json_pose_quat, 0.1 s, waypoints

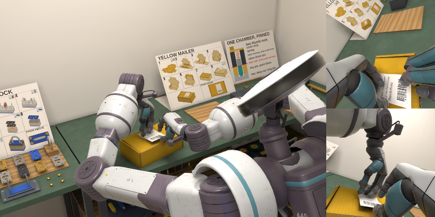R 750 38 998, 66 13 -74, 75 -18 64, 10, tips 22 36 154, 24 78 155, 9 55 93. L 832 76 981, -19 18 -96, -68 68 26, 30, tips 21 -33 153, 30 -83 155, 6 -83 154. Base. Camera -561 690 1849, 80 -40 -45, -47 -88 -5
{"right": {"position": [0.750, 0.038, 0.998], "rotation": [0.180, 0.702, 0.614, 0.313], "gripper": 0.010, "thumb": [0.022, 0.036, 0.154], "index": [0.024, 0.078, 0.155], "middle": [0.009, 0.055, 0.093]}, "left": {"position": [0.832, 0.076, 0.981], "rotation": [0.052, 0.381, -0.915, -0.123], "gripper": 0.030, "thumb": [0.021, -0.033, 0.153], "index": [0.030, -0.083, 0.155], "middle": [0.006, -0.083, 0.154]}, "base": [0.000, 0.000, 0.000]}

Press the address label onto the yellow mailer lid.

{"right": {"position": [0.739, -0.003, 1.017], "rotation": [0.179, 0.702, 0.614, 0.311], "gripper": 0.023, "thumb": [0.021, 0.027, 0.154], "index": [0.022, 0.088, 0.155], "middle": [0.009, 0.054, 0.092]}, "left": {"position": [0.833, 0.078, 0.973], "rotation": [0.053, 0.385, -0.912, -0.129], "gripper": 0.035, "thumb": [0.021, -0.032, 0.153], "index": [0.030, -0.094, 0.157], "middle": [0.006, -0.083, 0.155]}}
